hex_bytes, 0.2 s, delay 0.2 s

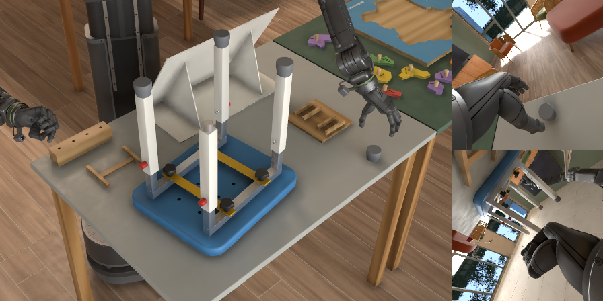R -424 1024 1205, 35 3 -94, 91 -26 33, 0, tips 18 37 67, 15 40 105, 5 37 63, -8 34 56, -18 33 50. L 416 1095 1344, 0 100 -5, -89 3 46, 70, tips 13 2 104, 17 -80 105, 3 -80 105, -11 -81 102, -22 -79 90. Base. Camera 1203, 1 66 75, 100 -1 0

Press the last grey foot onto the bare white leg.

800800800800800800FFF8008008008008008008008008008008008008008008007FC806843800800800216800800800800800800800800800800800800800800800800800800
